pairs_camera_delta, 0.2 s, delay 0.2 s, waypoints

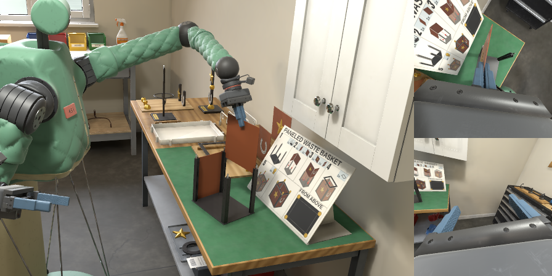R -339 146 946, 99 13 0, 0 -5 -100, 110. L 129 -53 1532, 27 96 -7, -80 18 -57, 2. Camera 846, 5 -93 -37

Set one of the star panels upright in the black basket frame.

R: position x=+0 y=+0 z=+0 rotation rx=-0.1 ry=+0.2 rz=+0.1 | L: position x=-6 y=+92 z=+39 rotation rx=+0.4 ry=+0.0 rz=+0.1 grip=-2
